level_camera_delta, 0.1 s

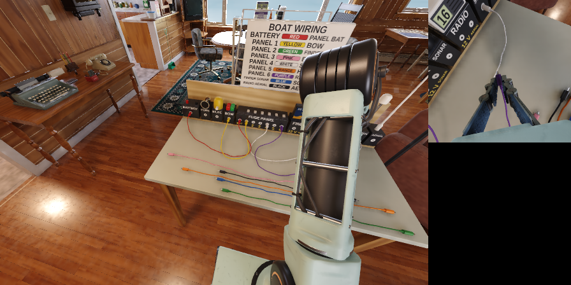R 542 552 474, 36 91 21, 52 0 -86, 13. Base. Camera 637, 0 72 70, 100 0 0

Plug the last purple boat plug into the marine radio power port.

R524493528501473500495 B500500500
